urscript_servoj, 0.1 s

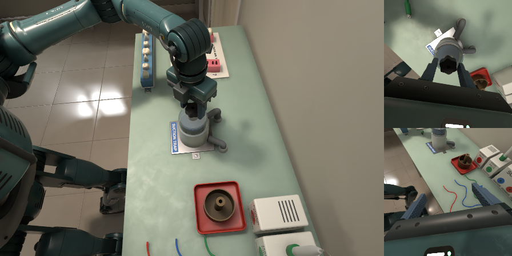R joints -11 43 42 144 -83 90 -39, 315 -258 162, 49 63 -60, 87 -41 28, 110. L joints 97 29 -86 85 -85 98 101, 511 127 149, 1 1 -100, 71 -71 0, 48. Torso joints 363. Base. Camera 490 -208 609, 3 51 -86, 100 -9 -2
servoj([-0.1934, 0.7577, 0.7377, 2.5070, -1.4517, 1.5711, -0.6741]) # right
rq_move(0) # right
servoj([1.6997, 0.5018, -1.5090, 1.4748, -1.4802, 1.7093, 1.7700]) # left
rq_move(144) # left
set_torso([0.363])
set_base([0.000, 0.000, 0.0000])

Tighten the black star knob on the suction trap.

servoj([-0.1925, 0.7588, 0.7389, 2.5073, -1.4500, 1.5716, -0.6726]) # right
servoj([1.7226, 0.5026, -1.5434, 1.4787, -1.4624, 1.6890, 2.2773]) # left
